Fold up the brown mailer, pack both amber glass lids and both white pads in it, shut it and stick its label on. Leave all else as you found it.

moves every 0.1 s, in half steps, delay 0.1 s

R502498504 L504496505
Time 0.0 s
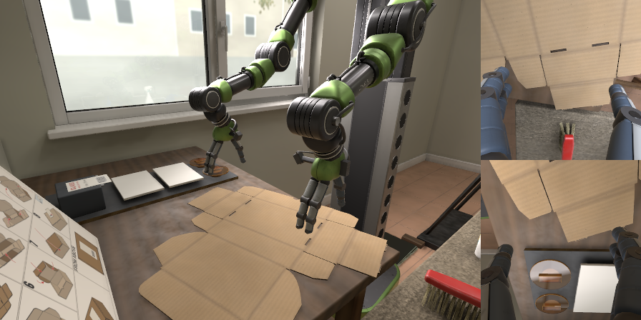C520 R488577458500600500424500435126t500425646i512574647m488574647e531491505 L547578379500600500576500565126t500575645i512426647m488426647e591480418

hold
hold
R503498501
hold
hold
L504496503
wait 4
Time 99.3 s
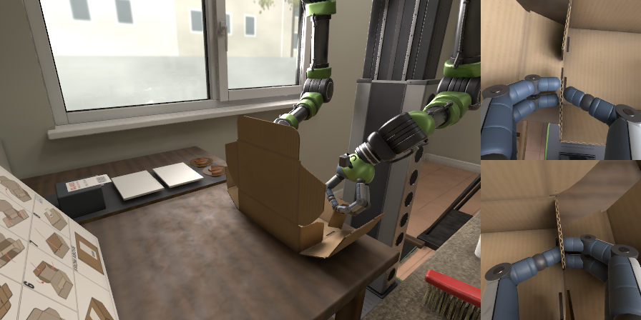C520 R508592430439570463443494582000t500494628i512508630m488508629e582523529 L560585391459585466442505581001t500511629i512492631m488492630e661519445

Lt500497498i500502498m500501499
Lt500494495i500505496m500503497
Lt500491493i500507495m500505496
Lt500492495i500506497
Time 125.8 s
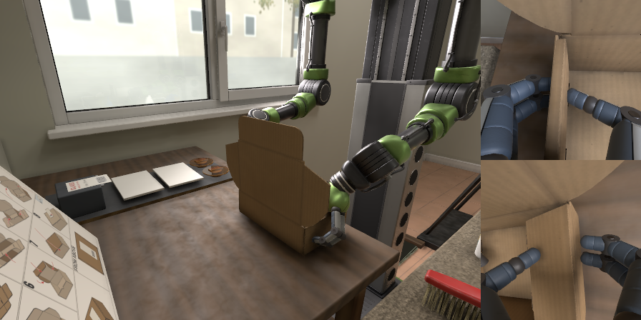C520 R511588425477587457442523578045t500467630i512529631m488529631e575524520 L542597377456575451442518579004t500513625i512491631m488494629e646524433

R493518499511502519500i500495500m500495500
R492520502511502519500i500495500m500495500
R492520502511500519500i500495500m500495500
R495518503511500519500i500495500m500501500
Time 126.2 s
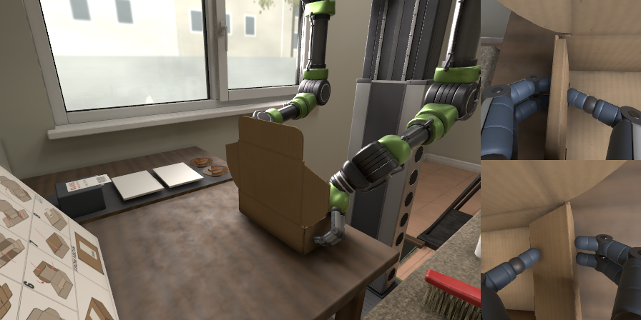C520 R509591425468587463441512580039t500467630i512523630m488523631e575524520 L542597377456575451442518579004t500513625i512491631m488494629e646524433

R495516503511500517500i500495500
R497514504510500515500t500501500i500500499m500499500
R498514505510500515500t500510497i500496498m500492498
R498514505510500515500t500516493i500491496m500487495
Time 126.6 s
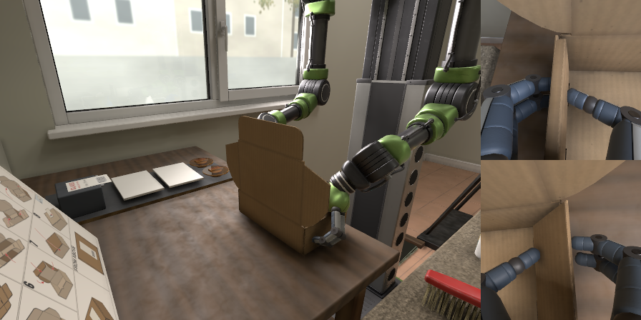C520 R508594426460586467440502580037t500467629i512519630m488523631e575524521 L542597377456575451442518579004t500513625i512491631m488494629e646524433

R496514506510500515500t500511495i500494497m500492496
R496514506510500515500t500508497i500494498m500494498
R497516508509500514500t500507498i500494499m500495500
R497514508508500512500t500508498
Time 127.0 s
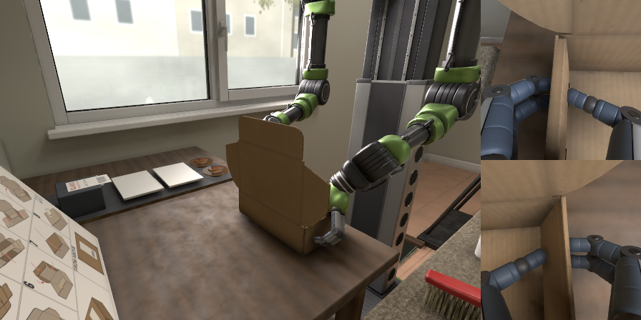C520 R507596427452583472440493580021t500476626i512514627m488513627e575524521 L542597377456575451442518579004t500513625i512491631m488494629e646524433

R497514508507500510500t500508498i500494499m500496500
R497512508504500509500t500508498i500493499m500495499
R498510510504500509500t500508498i500493498m500495499
R498510510504498509500t500509498i500492498m500495499
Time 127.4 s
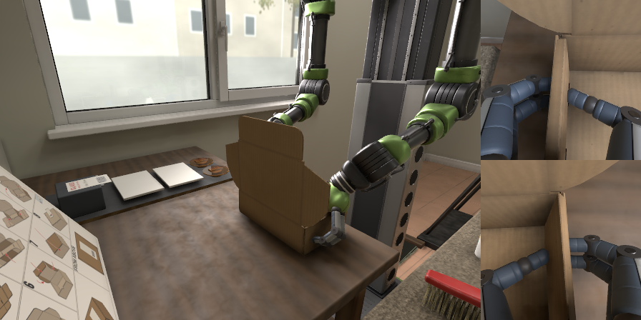C520 R506597427448581474441487580013t500480625i512510628m488509627e575524521 L542597377456575451442518579004t500513625i512491631m488494629e646524433

R498510510506498508500t500509497m500495498
R499508507504498507500t500510496i500492497m500495498
R499508507t500510496i500492497m500495498
R501508506499500503500t500511496i500491497m500495499
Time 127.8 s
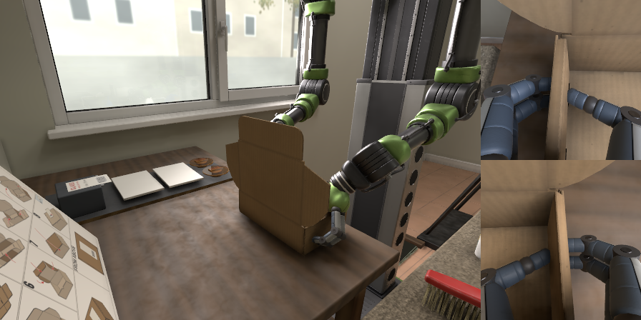C520 R506597428444579476441483579008t500482625i512508627m488506626e576524522 L542597377456575451442517579004t500513625i512491631m488494629e646524433

R501508506499500503500m500495499
R501508506497500504500t500512495i500490496m500494498
Ri500489495m500493497
R502508504499498503500t500513494
